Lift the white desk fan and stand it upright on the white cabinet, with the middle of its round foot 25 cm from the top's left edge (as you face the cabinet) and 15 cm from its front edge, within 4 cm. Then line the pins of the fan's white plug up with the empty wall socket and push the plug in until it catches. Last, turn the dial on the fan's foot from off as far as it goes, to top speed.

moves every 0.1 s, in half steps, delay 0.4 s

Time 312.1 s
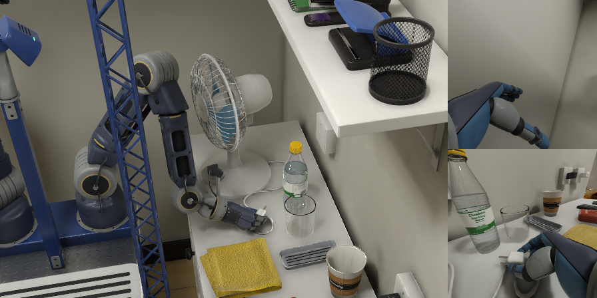C537 R509802581556559558571503429012t512522604i513555605m505537554r492536548e447706611 L335696687599515497491540409081t513510603i518411604m503411605r489410602e334692602

R499502502512498492500
R497500501507500494500
R498500499
hold
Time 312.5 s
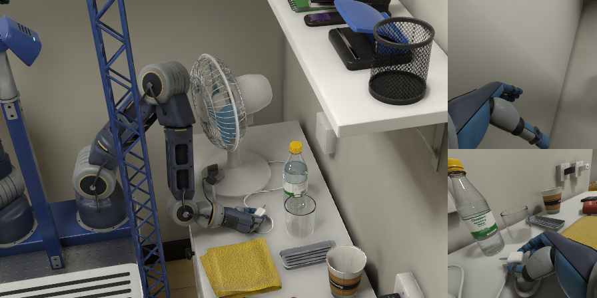C537 R508802582561544566573504431012t512522604i513555605m505537554r492536548e455712605 L335696687599515497491540409081t513510603i518411604m503411605r489410602e334692602

hold
hold
Rt502510498i502490497
R501498498t503519494i503481493
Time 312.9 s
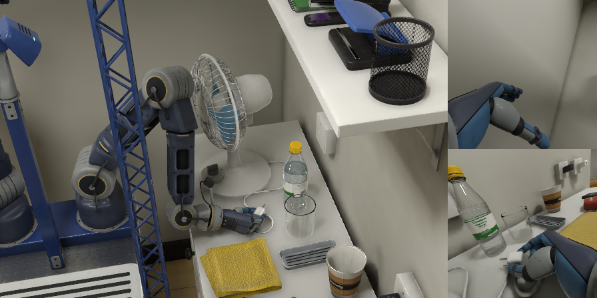C537 R508802583562540568573504431012t512522604i513555605m505537554r492536548e456713604 L335696687599515497491540409081t513510603i518411604m503411605r489410602e334692602

R501484498t504529488i505472487
R500470500t503530488i505472487m500500499r500500499
R500462500
R499462497
R499464497m500500499r500501499
